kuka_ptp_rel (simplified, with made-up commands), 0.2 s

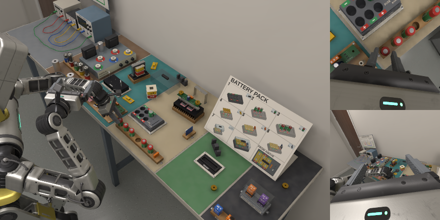R joints 71 32 -10 134 -102 78 26, 350 -71 465, 54 84 -7, 84 -53 5, 110. L joints 56 30 -55 103 -129 87 27, 513 83 62, 39 -22 -89, -50 -87 0, 35. Torso joints 393. Base. Camera 318 -967 1186, 27 64 -71, 92 -39 1

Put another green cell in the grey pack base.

L: PTP_REL {A1 -1.15, A2 0.16, A3 -0.60, A4 -0.31, A5 -0.97, A6 -1.40, A7 -0.15}
